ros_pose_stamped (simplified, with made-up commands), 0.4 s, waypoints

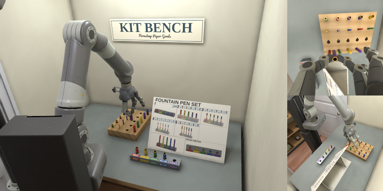R 551 -154 174, 8 -4 -100, 90 -43 9, 10, tips 0 -19 175, 30 96 176, 0 15 178, -30 98 175. Base. Camera -603 -365 875, 89 10 -45, 8 -100 -6
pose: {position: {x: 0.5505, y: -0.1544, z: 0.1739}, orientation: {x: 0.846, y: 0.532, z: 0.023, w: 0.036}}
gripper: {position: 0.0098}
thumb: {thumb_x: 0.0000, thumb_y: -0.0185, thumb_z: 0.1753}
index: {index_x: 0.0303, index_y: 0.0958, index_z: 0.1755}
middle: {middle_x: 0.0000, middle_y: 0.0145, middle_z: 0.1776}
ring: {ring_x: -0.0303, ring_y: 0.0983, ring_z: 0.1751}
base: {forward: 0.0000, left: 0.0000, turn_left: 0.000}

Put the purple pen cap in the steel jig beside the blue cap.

pose: {position: {x: 0.4289, y: -0.1698, z: 0.1722}, orientation: {x: 0.700, y: 0.713, z: 0.024, w: 0.025}}
gripper: {position: 0.0000}
thumb: {thumb_x: 0.0000, thumb_y: -0.0106, thumb_z: 0.1720}
index: {index_x: 0.0303, index_y: 0.0948, index_z: 0.1766}
middle: {middle_x: 0.0000, middle_y: 0.0010, middle_z: 0.1716}
ring: {ring_x: -0.0303, ring_y: 0.0962, ring_z: 0.1752}
base: {forward: -0.0001, left: 0.0000, turn_left: 0.000}
